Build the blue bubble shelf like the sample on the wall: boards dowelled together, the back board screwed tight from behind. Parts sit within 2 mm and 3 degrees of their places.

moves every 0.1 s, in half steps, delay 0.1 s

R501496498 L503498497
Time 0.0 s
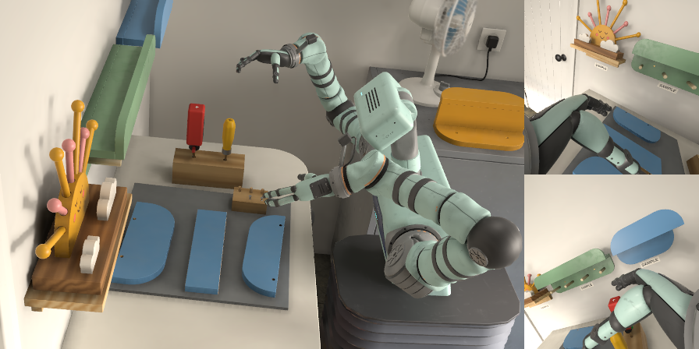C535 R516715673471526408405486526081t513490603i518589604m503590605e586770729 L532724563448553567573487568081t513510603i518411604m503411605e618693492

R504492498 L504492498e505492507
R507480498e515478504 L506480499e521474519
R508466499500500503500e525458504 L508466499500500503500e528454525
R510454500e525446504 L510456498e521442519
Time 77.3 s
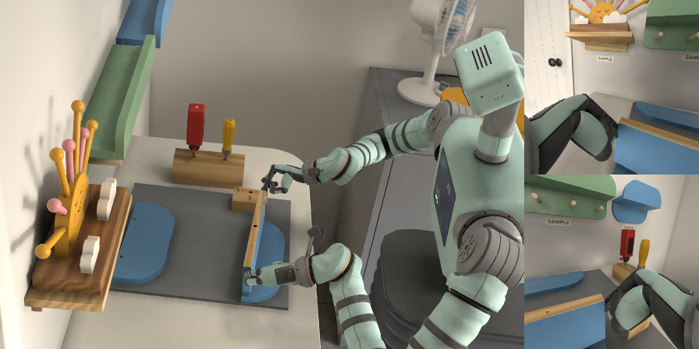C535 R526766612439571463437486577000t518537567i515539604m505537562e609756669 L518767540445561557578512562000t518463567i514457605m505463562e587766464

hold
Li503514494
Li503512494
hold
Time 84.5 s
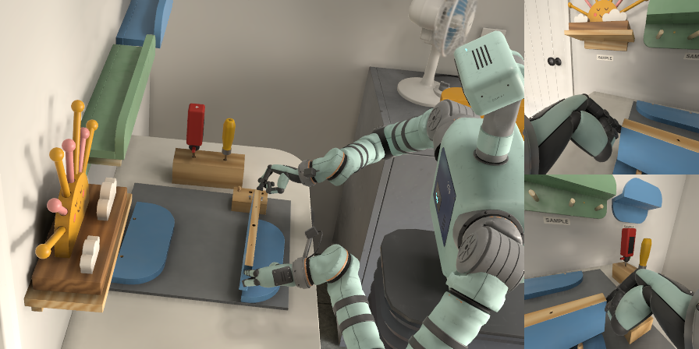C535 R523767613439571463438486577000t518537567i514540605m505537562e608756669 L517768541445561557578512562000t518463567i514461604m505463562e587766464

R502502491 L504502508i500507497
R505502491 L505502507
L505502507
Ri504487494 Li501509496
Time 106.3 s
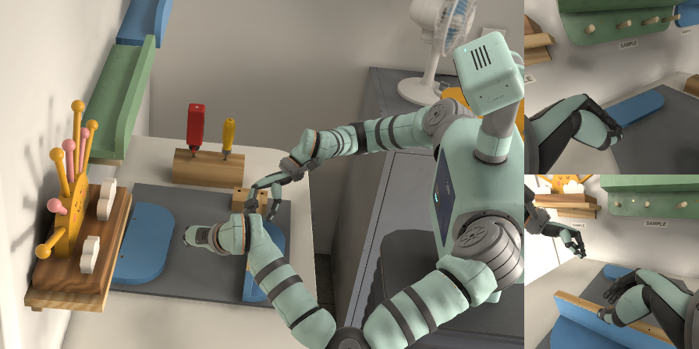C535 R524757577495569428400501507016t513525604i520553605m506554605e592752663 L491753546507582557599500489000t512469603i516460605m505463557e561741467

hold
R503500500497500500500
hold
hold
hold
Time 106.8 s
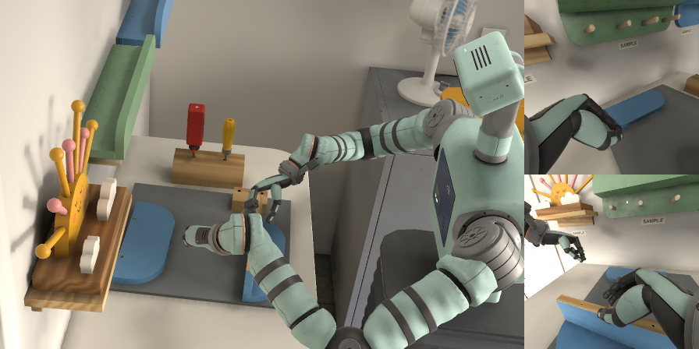C535 R524758577494565424400500507016t513525604i520553605m506554605e595754663 L491753546507582557599500489000t512469603i516460605m505463557e560741467

hold
R504496498
hold
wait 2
R501504498
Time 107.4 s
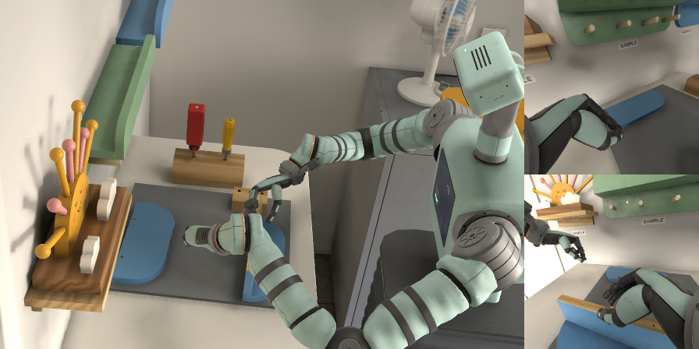C535 R524758577494565424400500507016t513525604i520553605m506554605e595754663 L491753546507582557599500489000t512469603i516460605m505463557e560741467

R503510500
R503512500
R503514500m499499500
R503518500
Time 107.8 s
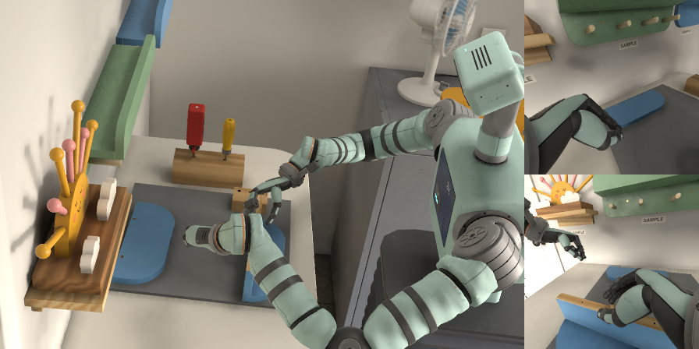C535 R524760577494565424400499507016t513525604i520553605m506554605e596755663 L491753545507582557599500489000t512469603i516460605m505463557e561741467

R503520500
R503520500
R502522501
hold
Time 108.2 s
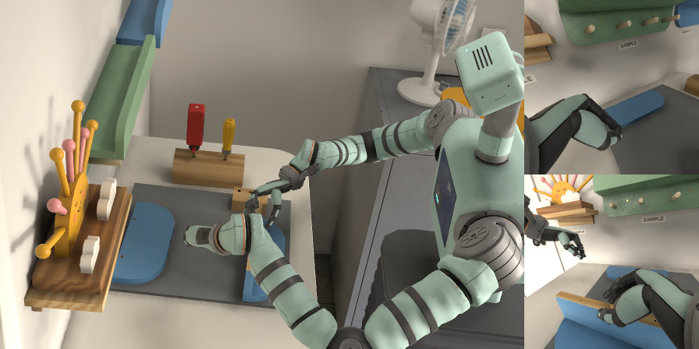C535 R524761577493564424400498507016t513525604i520553605m507554604e597756662 L491753545507582557599500489000t512469603i516460605m505463557e560741467

Rm498498502
hold
Li500499500
R501514498m497499502
R501500498
R503484500
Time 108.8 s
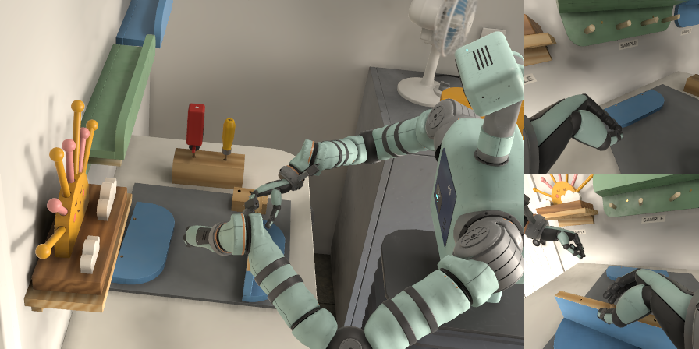C535 R524761577493565424400498507016t513525604i520553605m506554605e596756662 L491753545507582557599500489000t512469603i516460605m505463557e560741467

R503466500500500497500m498499501
R503452500m499499500
R506460499m501500499
R504474498
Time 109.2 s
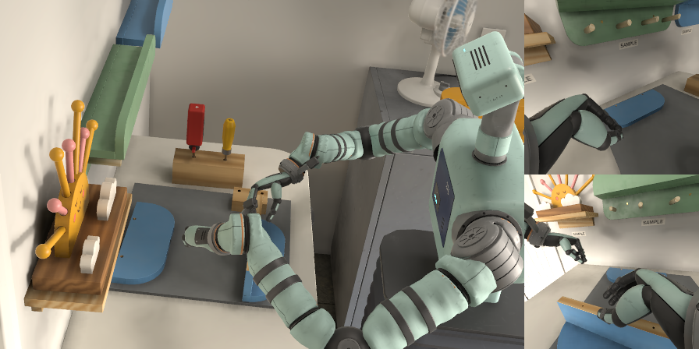C535 R524754577494565424400500507016t513525605i520553605m504553607e593752664 L491753546507582557599500489000t512469603i516460605m505463557e560741467

R503486500m502501499
hold
hold
hold
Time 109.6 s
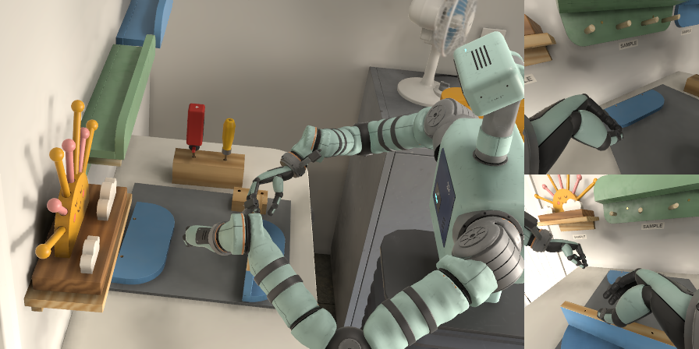C535 R524752577494565424400500507016t513525605i520553605m506553605e592751664 L491753546507582557599500489000t512469603i516460605m505463557e560741467

hold
Rt500496501i500505502m499497498
Rt499486502i498517503m499488488
Rt500473501i498528501m499484473
Rt500469498i495529497m500486464
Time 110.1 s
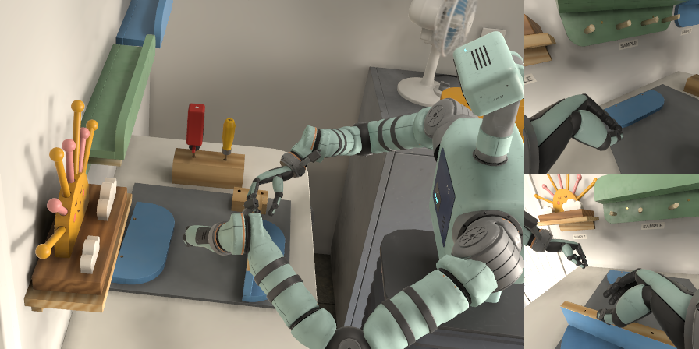C535 R524752577494565424400500507024t512518606i519564608m505546599e592752664 L491753546507582557599500489000t512469603i516460605m505463557e560741467

Rt501476497i495520496m500494472
Ri495510497m501498485
hold
Rm500500496
